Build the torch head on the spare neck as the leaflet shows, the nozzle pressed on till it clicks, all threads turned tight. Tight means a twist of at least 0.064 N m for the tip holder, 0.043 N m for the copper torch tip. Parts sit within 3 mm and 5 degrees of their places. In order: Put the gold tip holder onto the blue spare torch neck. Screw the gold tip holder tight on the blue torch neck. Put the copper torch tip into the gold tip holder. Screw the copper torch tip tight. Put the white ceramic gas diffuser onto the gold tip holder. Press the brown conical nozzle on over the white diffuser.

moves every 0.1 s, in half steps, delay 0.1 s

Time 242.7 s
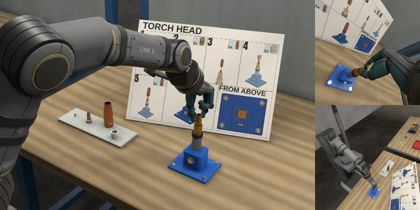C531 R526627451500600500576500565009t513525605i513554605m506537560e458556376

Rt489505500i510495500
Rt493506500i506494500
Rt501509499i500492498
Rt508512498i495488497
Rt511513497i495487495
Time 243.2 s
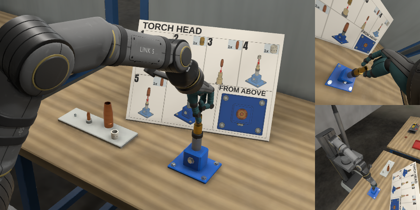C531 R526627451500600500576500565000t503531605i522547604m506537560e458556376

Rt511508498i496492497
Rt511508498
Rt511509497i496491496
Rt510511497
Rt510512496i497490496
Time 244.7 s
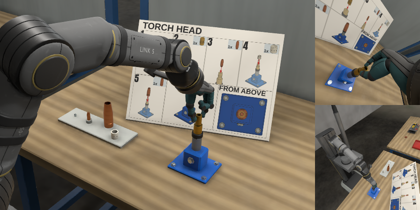C531 R526627451500600500576500565009t512525604i514554605m506537560e458556376

Rt491506500i508495500
Rt498508500i503493499
Rt506511499i497489497
Rt510513498i494487496
Rt511509499i495491498
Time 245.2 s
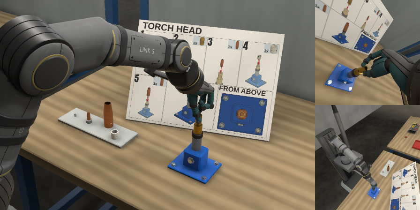C531 R526627451500600500576500565000t504532605i522546604m506537560e458556376

Rt511508498i496492497
Rt511509497
Rt510510497i497491496
Rt510512496i497490495
Ri497490495
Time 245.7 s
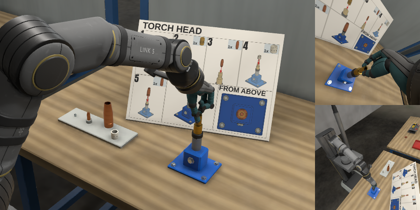C531 R526626451500600500576500565000t507530605i519548605m506537560e458556376

Rt510513495i497489495
hold
Rt509514495
Rt504500500i499501500
Rt503497499i499504500
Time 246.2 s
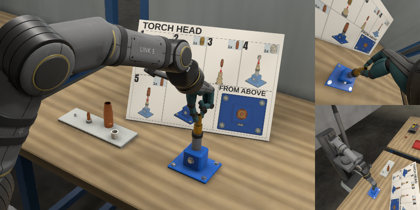C531 R526627451500600500576500565003t512528605i513550605m506537560e458556376

Rt502496499i499505500
Rt498497500i501503500
Rt493499500i506501500
Rt489503500i509498500
Rt490505500i510495500
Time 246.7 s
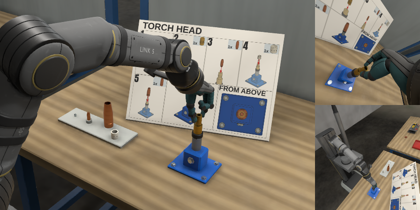C531 R526627451500600500576500565009t510525605i516554605m506537560e458556376

Rt495507500i505494500
Rt503510499i499491498
Rt509513498i495487496
Rt510513497i494487495
Rt511508498i496492497
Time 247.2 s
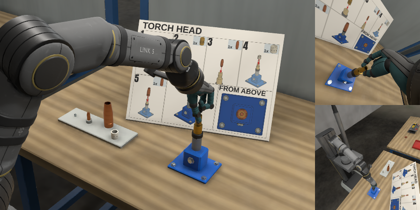C531 R526627451500600500576500565000t505532605i522546604m506537560e458556376

Rt511509498
Rt511510497i497492496
Ri497491496
Rt510512496
Rt510513495i498489495
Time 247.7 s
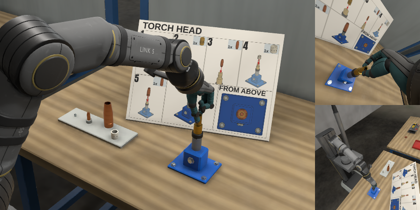C531 R526626451500600500576500565000t507530605i518549605m506537560e458556376

hold
Rt509514495i499488495
hold
Rt504510497i500492497
Rt503501499i499500499
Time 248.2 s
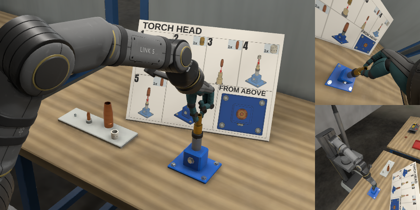C531 R526627451500600500576500565003t512529605i515550605m506537560e458556376

Rt503496499i498505500
hold
Rt501497500
hold
Rt499499500i500501500
Rt500501500i500499500
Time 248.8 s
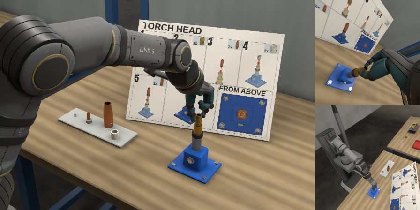C531 R526626451500600500576500565009t514525604i513555605m506537560e458556376

Rt499500500i500500501m500500501
Rt499499500m499500502
Rt499499500
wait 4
Rt500505500i501493500
hold
Ri501492499
Ri500497499
Rt500504499i501492498
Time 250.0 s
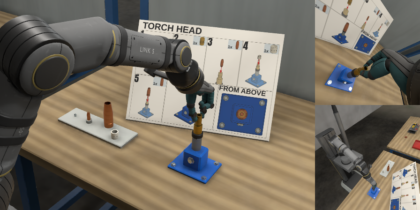C531 R526626451500600500576500565004t513527605i513550606m505537562e458556376

Rt501509497i502488496m500499498
Rt501512496i502485495m500500497
hold
Rm500500497
hold
Rm500500497
hold
hold
Rm500500498
hold
hold
Rm500500498
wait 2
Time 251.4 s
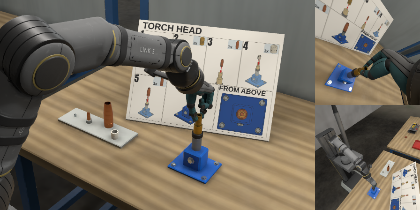C531 R526627451500600500576500565003t513528604i513549606m505537554e458556376

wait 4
Rt500506498i501494498m500500501
Rt500496500i500504500m500500502
Rt499495500i501505500
Rt495497500i504503500m500500502
Rt491500500i508499500m500500502
Rt490504500i510496500m500500502
Rt493506500i507495500m500500502
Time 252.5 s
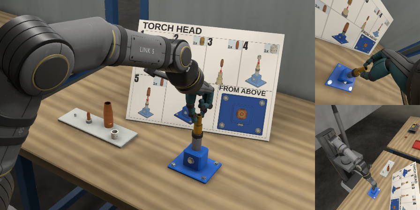C531 R526627451500600500576500565009t509524604i517553606m505537556e458556376

Rt500508500i501492499
Rt507511499i496488497
Rt510513498i494486496m500500501
Rt511508498i495491497
hold
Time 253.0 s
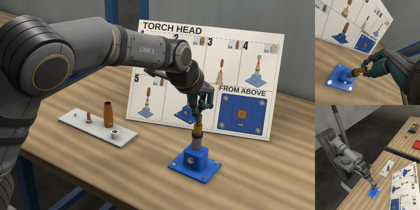C531 R526626451500600500576500565000t505532605i522545606m505537558e458556376

Rt510509497i496491496
Rt510510497
Rt510511496i497489495
Rt510512495
Rt509513495i498487495
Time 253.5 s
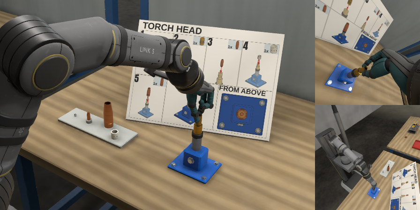C531 R526626451500600500576500565001t508529605i518548606m505537559e458556376

hold
Rt507514495m500500501
Rt503499500i498501500
Rt502496500i498504500
Rt502495500i499504500
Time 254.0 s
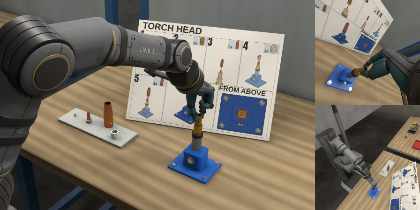C531 R526627451500600500576500565003t512528605i514550607m505537559e458556376

Rt498497500i502503500
Rt493500500i507500500
Rt489503500i510497500
Rt489505500i509495500
Rt496507500i504493499
